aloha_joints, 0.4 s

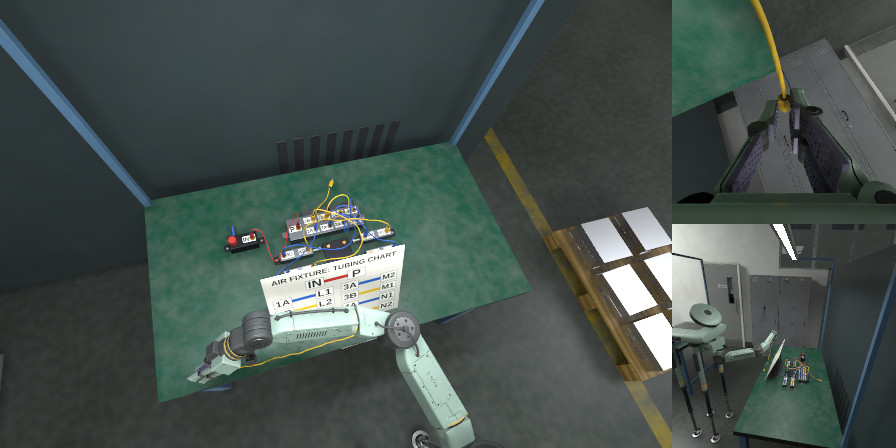R joints -7 99 -82 73 115 -55 5, 620 603 162, -16 73 -66, -91 14 38, 12. Torso joints 596. Base. Camera 507 344 1189, 39 -19 -90, -28 -96 8
[-0.125, 1.730, -1.427, 1.279, 2.013, -0.967, 0.092, 0.10, 0.596, 0.000, 0.000, 0.000]

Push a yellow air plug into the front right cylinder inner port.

[-0.002, 1.917, -1.393, 1.430, 1.981, -0.943, 0.417, 0.00, 0.597, 0.000, 0.000, 0.000]
